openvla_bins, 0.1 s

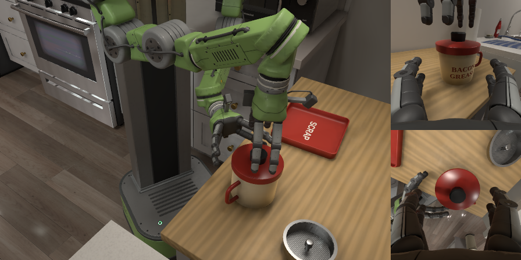R 148 30 753, -1 77 64, -9 64 -77, 126, tips 18 -74 147, 18 74 147, -18 74 147, -18 -74 147. L 122 53 868, 32 64 -70, -95 20 -25, 126, tips 18 74 147, 18 -74 147, -18 -74 147, -18 74 147. Base. Camera 662, 0 -77 -64

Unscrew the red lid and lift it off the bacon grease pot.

127 135 133 128 133 132 255 128 128 128 128 128 128 128 128 128 128 128 128 131 138 121 128 129 128 255 128 128 128 128 128 128 128 128 128 128 128 128 128 128 128
